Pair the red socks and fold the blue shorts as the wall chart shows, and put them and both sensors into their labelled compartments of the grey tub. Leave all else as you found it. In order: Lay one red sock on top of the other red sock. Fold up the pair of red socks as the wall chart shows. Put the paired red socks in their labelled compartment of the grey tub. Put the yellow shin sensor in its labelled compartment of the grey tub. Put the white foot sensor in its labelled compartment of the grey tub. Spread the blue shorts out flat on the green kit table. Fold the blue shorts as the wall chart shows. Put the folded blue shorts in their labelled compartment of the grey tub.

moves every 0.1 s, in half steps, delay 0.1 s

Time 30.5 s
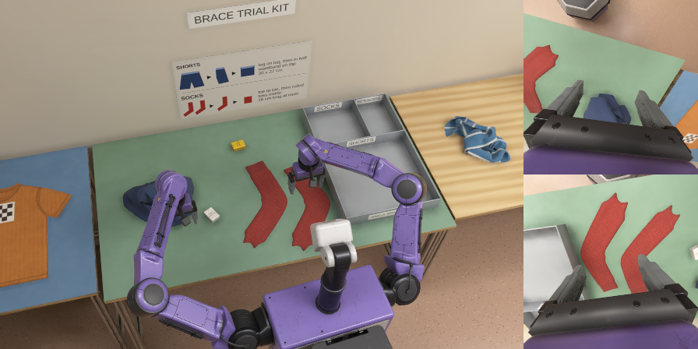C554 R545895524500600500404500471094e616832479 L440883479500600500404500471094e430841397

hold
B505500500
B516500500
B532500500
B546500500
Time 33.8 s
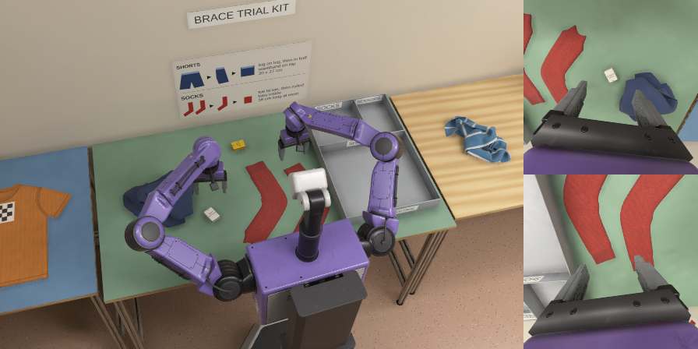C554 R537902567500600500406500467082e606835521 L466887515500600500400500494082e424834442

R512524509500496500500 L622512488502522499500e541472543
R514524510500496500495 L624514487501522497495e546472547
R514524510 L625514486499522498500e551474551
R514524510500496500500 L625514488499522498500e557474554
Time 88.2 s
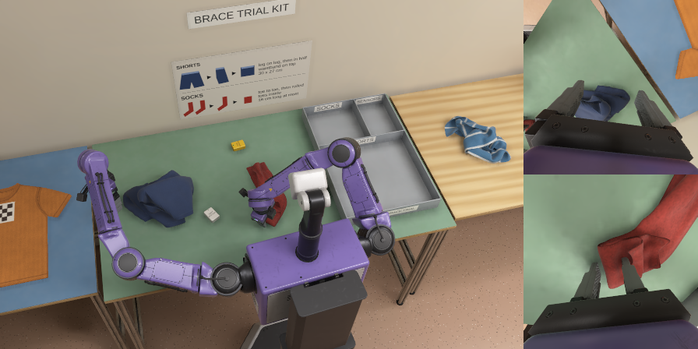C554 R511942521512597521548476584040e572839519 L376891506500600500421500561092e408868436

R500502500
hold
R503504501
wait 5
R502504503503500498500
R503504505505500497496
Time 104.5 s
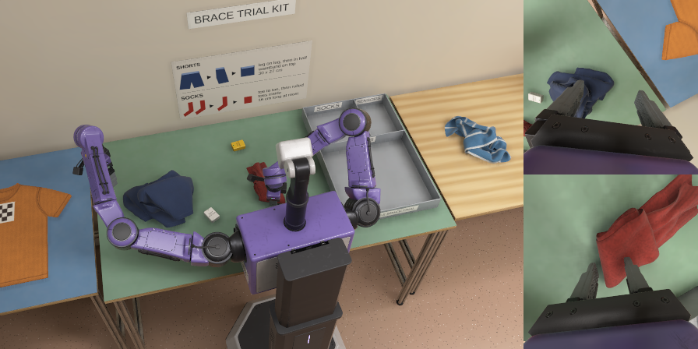C554 R519940544502597522508478597047e583834547 L368891532500600500421500561092e400868461

R500508504
R501504502
hold
hold
hold
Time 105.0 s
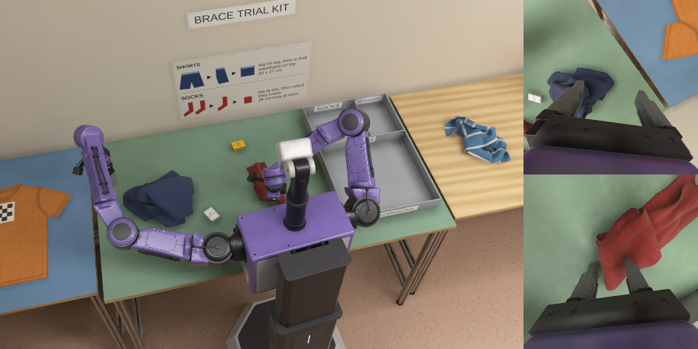C554 R519941545502597522508478597047e582835548 L368891532500600500421500561092e400868461

hold
R500502500
hold
R501504502
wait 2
R500502500
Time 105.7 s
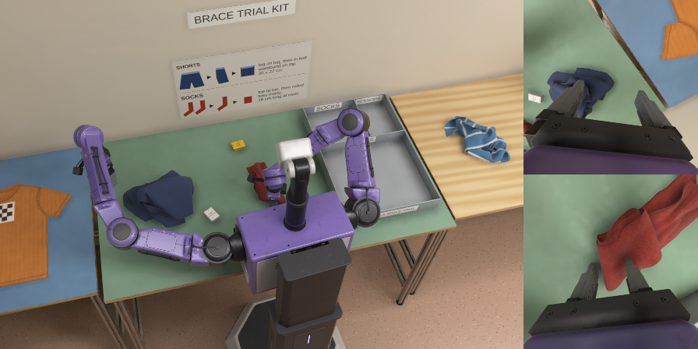C554 R519941545501597522508477597047e582836548 L368891532500600500421500561092e400868461

R500504500
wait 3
R501502502
R501504502
hold
hold
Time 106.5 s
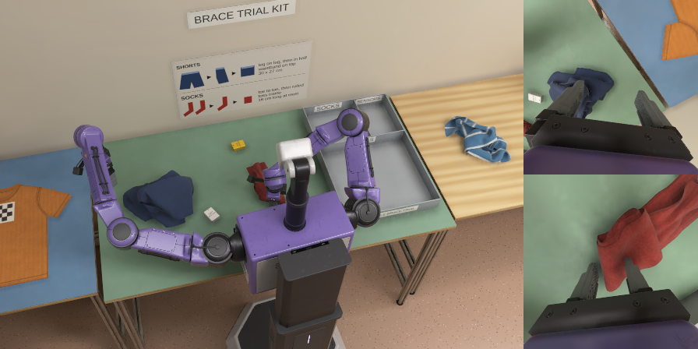C554 R519942545501597523508477597047e582836548 L368891532500600500421500561092e400868461

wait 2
R499502503502500499500
R501502506503500498496
R501502509506500499500
R501502509506500499495
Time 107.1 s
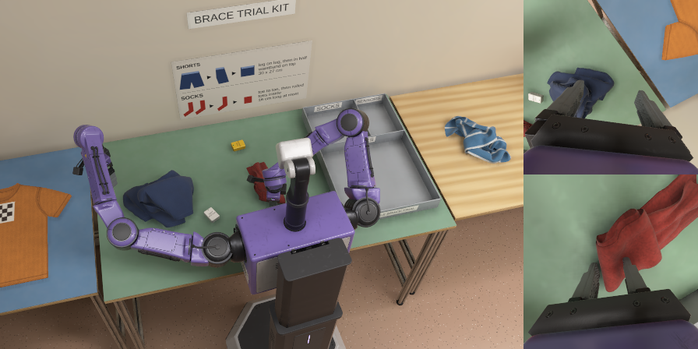C554 R519942545502597524508476597043e581836548 L368891532500600500421500561092e400868461

R501502509507500500500
R501502506507500500493
R501502506509500499500
R500502507509500499496
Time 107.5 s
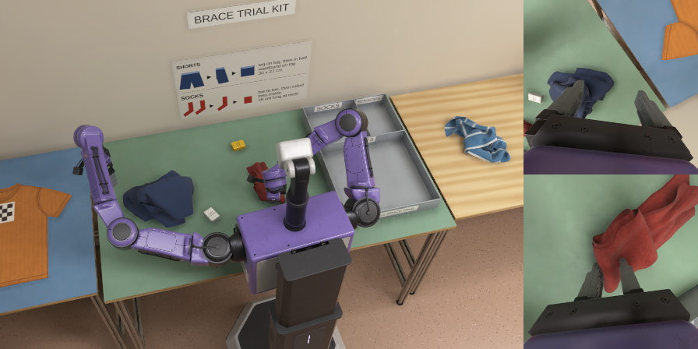C554 R519942546502596528508472596032e580835547 L368891532500600500421500561092e400868461

R500502507511500498500
R500502507511500498495
R503502508513500499500
R503502508515500498495
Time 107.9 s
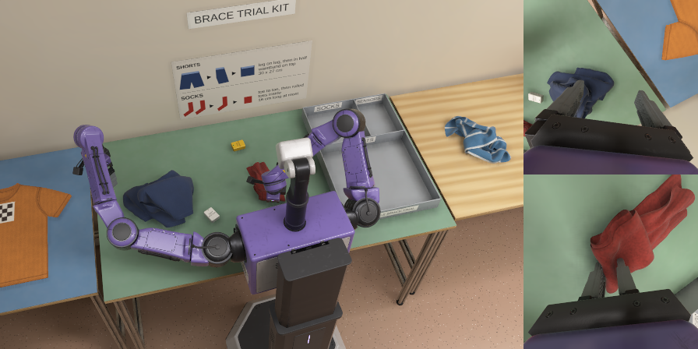C554 R519942548503594533508467594024e578834546 L368891532500600500421500561092e400868461

R503500508518500498500
R501500506518500498490
R500502504513500499490
R499504503506500499494
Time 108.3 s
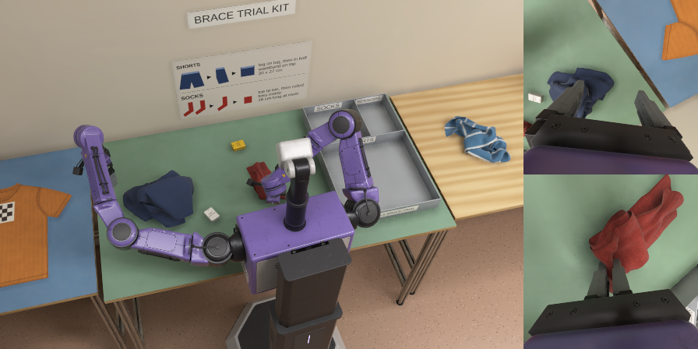C554 R520942549504591542508458590012e574832543 L368891532500600500421500561092e400868461

R499504503502500499494
R501504502500500500495
R501502502500500500495
hold
hold
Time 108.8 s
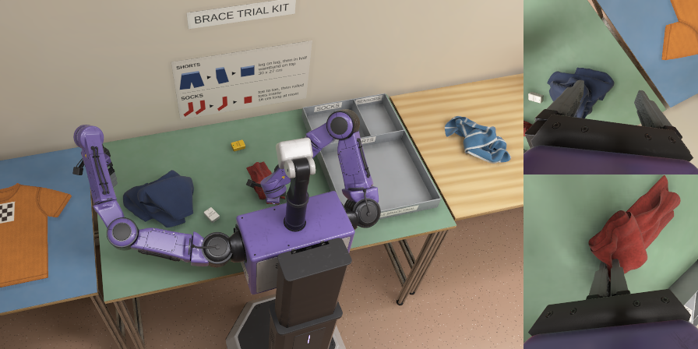C554 R519941549504590544508456589009e572831542 L368891532500600500421500561092e400868461

R500504500
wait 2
R500502500
R500498500
R499490503497498499500
R498482504493496497500
R497474507488494496500
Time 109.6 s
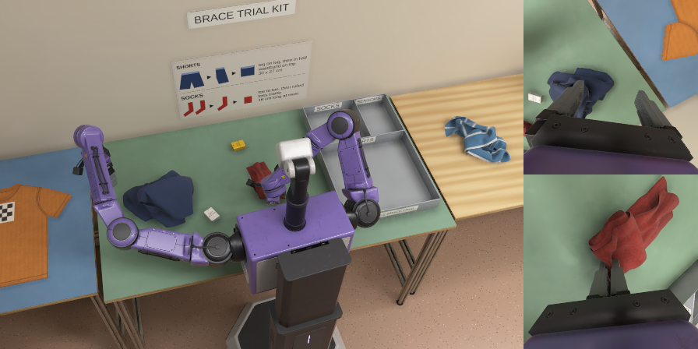C554 R519941549504590543507456590009e573831542 L368891532500600500421500561092e400868461

R496468509482490494500
R494462513480488494500
R494460513477486493500
R492460514478486490500
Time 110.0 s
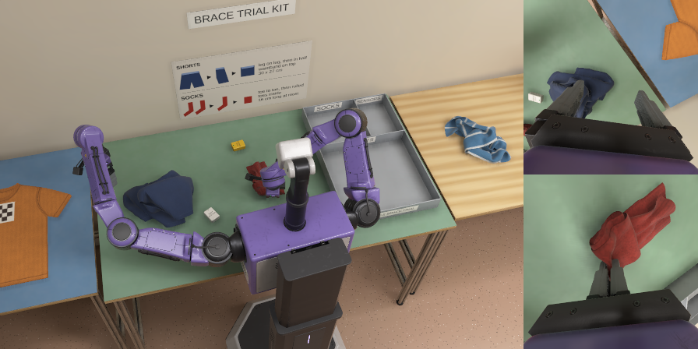C554 R519935550505594535501465594008e579830543 L368891532500600500421500561092e400868461

R492464517478484490500
R489470521476484489500
R489474524476482489500
R486476527476480489500
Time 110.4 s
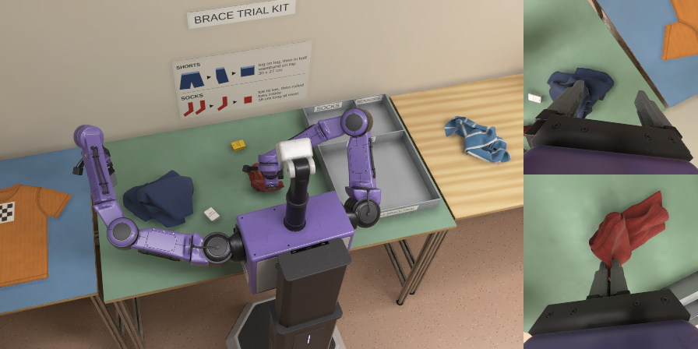C554 R517930553508597523492477597008e584831545 L368891532500600500421500561092e400868461

R485476533476478489500
R483478537475478490500
R482480539475478487500
R482482539476478489500
